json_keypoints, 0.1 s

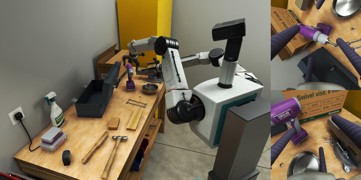R 934 -32 173, 81 48 -34, 58 -54 62, 116. L 864 144 283, 56 -16 -81, -82 -19 -53, 116. Camera -500 734 873, 80 -36 -49, -43 -90 -3
{"right": {"points": [837.2, -89.0, 214.4, 895.1, 4.5, 131.2, 973.5, -68.3, 215.1]}, "left": {"points": [796.5, 163.1, 380.0, 808.1, 131.2, 246.3, 920.0, 157.5, 318.8]}}

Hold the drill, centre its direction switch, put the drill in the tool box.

{"right": {"points": [836.8, -88.5, 215.5, 895.0, 4.9, 132.3, 973.2, -68.0, 216.4]}, "left": {"points": [814.1, 156.3, 361.0, 828.4, 123.8, 227.7, 938.7, 152.3, 301.9]}}
